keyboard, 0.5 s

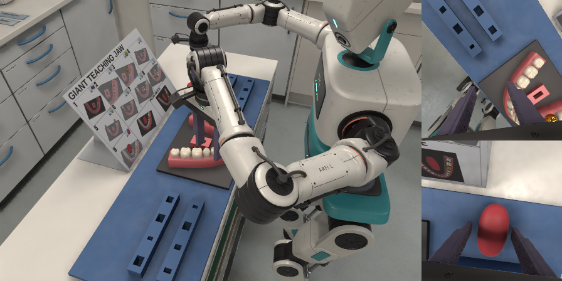R -41 752 1055, 0 100 0, 32 0 95, 76. L -3 622 600, 0 100 1, -67 0 74, 60. Base. Camera 799, 0 70 71, 100 0 0

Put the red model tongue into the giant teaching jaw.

L> a61 s120
